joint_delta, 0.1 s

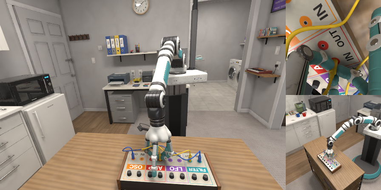R joints 27 65 61 8 44 -114, 728 -307 60, 21 1 -98, 13 99 3, 6, tips 0 -11 133, 95 -31 143, 7 9 132, -6 9 133, -89 -29 145. Torso joints 787. Base. Camera 1172 -396 505, -94 7 -33, 10 99 -7

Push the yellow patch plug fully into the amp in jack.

R501497502503499497497t500521480i505499496m487483482r512483482l500500500 B500500500
